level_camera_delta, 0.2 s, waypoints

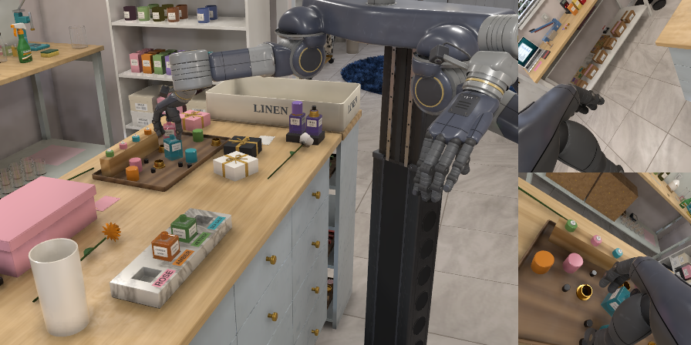R -296 602 1681, 0 100 2, -81 -1 59, 59, tips 15 9 125, 24 83 125, 6 83 125, -10 40 66, -21 39 59. L 278 387 831, 0 100 0, 77 0 64, 96, tips 15 12 123, 21 -106 124, 4 -106 125, -13 -107 122, -28 -104 102. Base. Camera 737, -1 40 91, 100 3 0

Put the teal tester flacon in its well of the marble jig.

R493503562500518501501t500500500i500500500m500500500r500500500l500500499 L500500500500500500500
